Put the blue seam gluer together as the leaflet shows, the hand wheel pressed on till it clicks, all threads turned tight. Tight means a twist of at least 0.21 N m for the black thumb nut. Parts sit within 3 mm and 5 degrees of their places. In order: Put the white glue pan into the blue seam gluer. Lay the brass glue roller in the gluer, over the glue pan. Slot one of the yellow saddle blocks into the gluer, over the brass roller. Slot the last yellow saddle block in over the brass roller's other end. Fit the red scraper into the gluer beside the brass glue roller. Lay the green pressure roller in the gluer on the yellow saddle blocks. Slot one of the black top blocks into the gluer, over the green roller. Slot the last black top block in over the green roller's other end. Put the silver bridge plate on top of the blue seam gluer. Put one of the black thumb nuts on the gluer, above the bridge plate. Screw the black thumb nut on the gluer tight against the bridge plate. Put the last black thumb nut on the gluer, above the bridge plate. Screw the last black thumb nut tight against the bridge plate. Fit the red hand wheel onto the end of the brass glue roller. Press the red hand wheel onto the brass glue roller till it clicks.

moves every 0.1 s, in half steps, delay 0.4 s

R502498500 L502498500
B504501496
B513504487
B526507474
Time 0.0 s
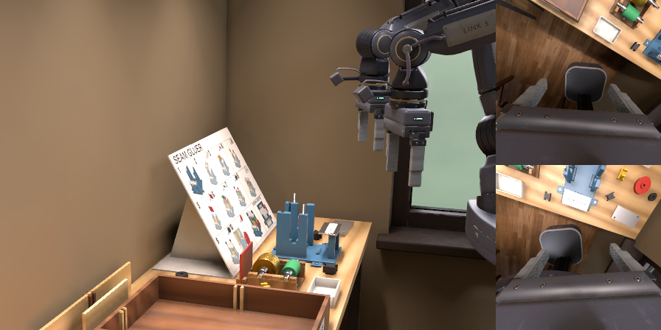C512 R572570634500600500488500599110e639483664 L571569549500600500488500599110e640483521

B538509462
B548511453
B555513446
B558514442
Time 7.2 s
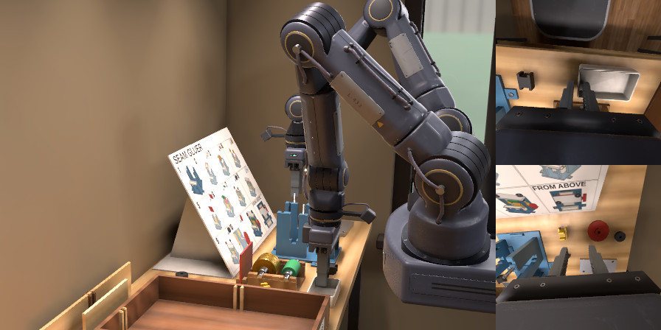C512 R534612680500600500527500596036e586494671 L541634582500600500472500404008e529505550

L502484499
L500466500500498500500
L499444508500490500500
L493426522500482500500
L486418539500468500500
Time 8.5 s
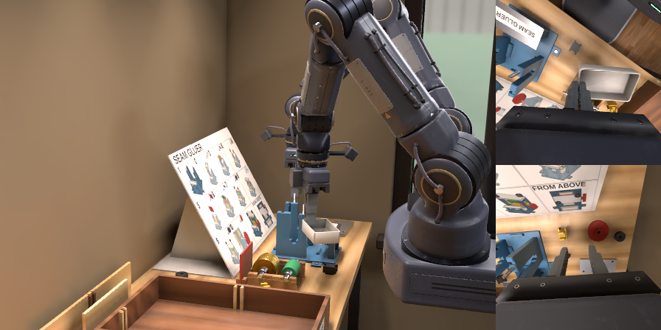C512 R535612680500600500527500596036e586494671 L534606601500600500524500403001e538495541

L474462575500440500500
L473474573500440500500
L473490573501440502500
L478524559501450502500
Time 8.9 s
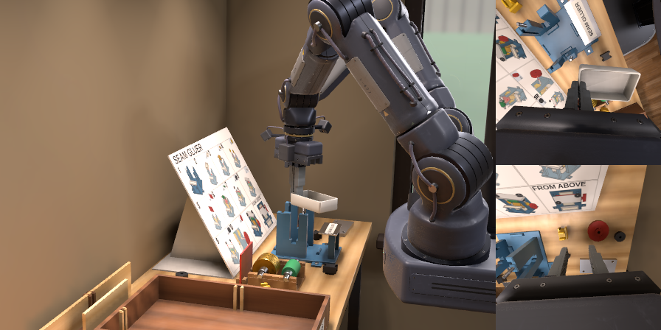C512 R535612680500600500527500596036e586494671 L528596618499600499566500424001e540495552

L486550539501466502500
L492552520501482502500
L498536504
L500518497
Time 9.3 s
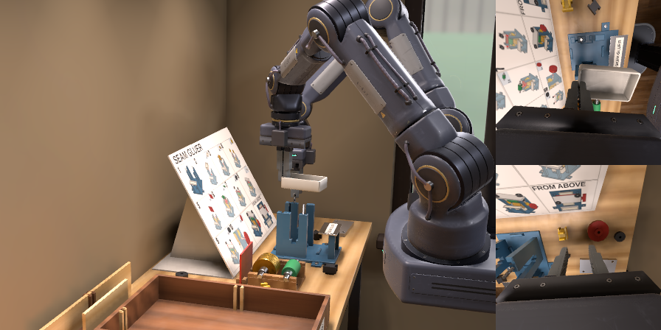C512 R535612680500600500527500596036e586494671 L522592634500600499592500461001e542499565

L502504496
hold
hold
hold
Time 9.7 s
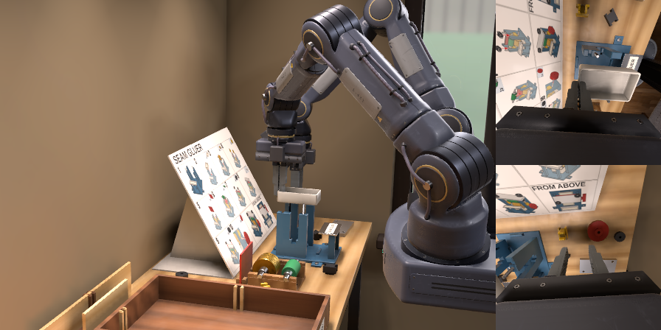C512 R535612680500600500527500596036e586494671 L521602639499600498596500472001e540505573

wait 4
L501502494502498499500
L501510494
L500526497
L500542497
L500554497
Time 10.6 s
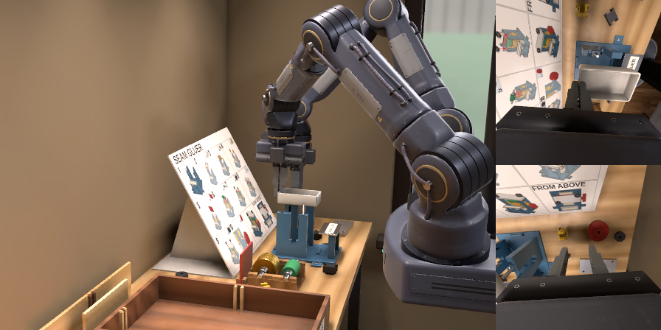C512 R535612680500600500527500596036e586494671 L521602639499600499596500471001e540505573

L500558497
L502560499
L502556499
L500550497
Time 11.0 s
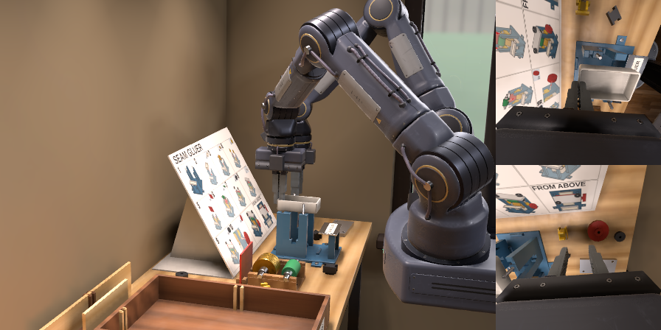C512 R535612680500600500527500596036e586494671 L521608638500600499596500472001e539508574

L502544496
L503532498
L502518499
L499510498
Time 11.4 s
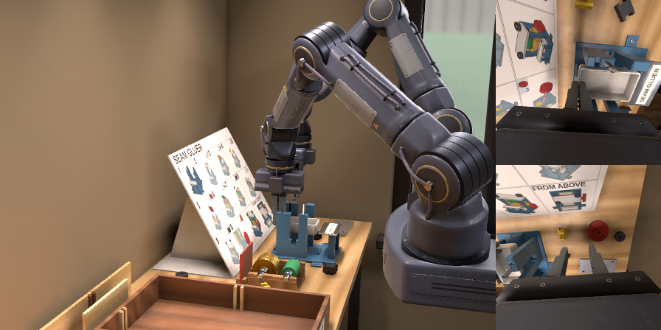C512 R535612680500600500527500596036e586494671 L521621638500600499596500472001e536514579

L500506497
L502506499
L503508498
L500508497
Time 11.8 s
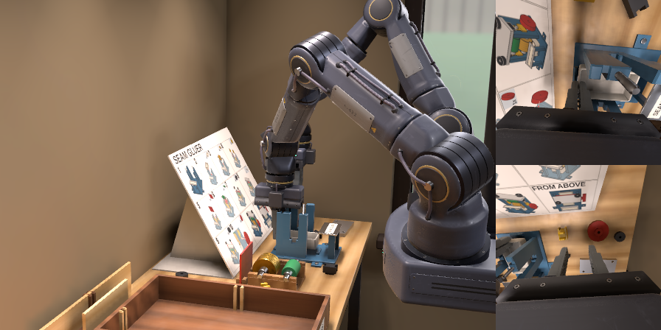C512 R535612680500600500527500596036e586494671 L521629638500600499596500472001e535518582

L500508497
hold
L502500499
hold
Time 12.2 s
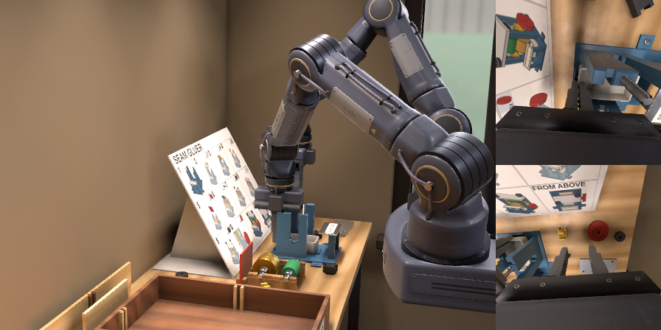C512 R535612680500600500527500596036e586494671 L521631638500600499596500472001e535519582

hold
L502500499500500500512
hold
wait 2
L500498497
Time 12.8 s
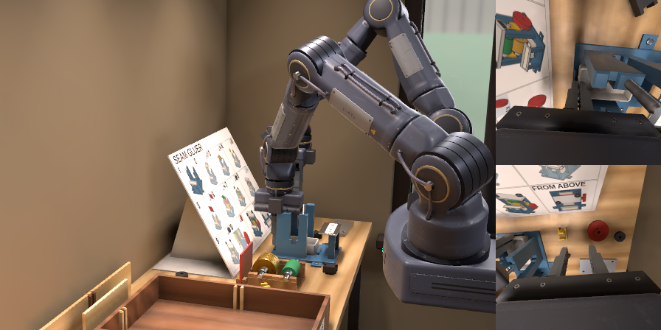C512 R535612680500600500527500596036e586494671 L521632638500600499596500472001e534520583

hold
L500490497
L500474497
L503450498
L503424498
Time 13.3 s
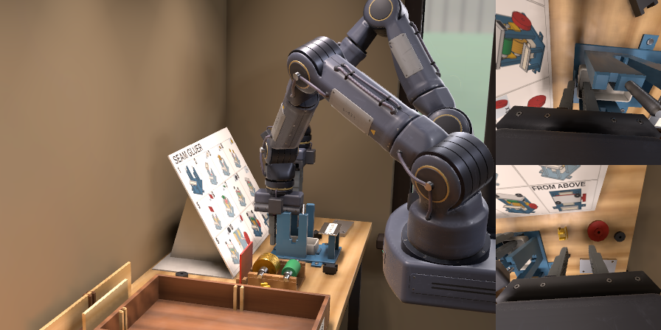C512 R535612680500600500527500596036e586494671 L521632638500600499596500472013e534520583

L502404496500498500500
L503398490500494500500
L506398484500488500540
L509402471500478500540
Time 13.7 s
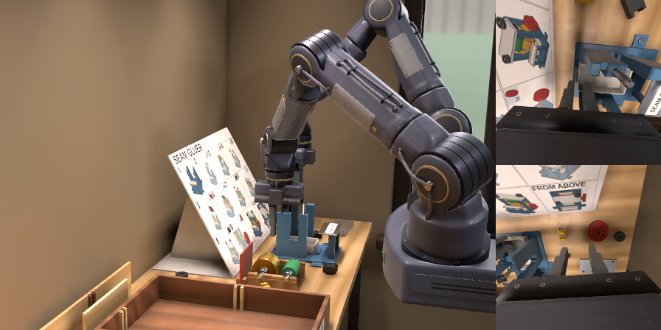C512 R535612680500600500527500596036e586494671 L521625638500600499596500472013e535517581

L512424455500464500540
L517458434500450500540
L519490423500440500540
L515516421500436500530
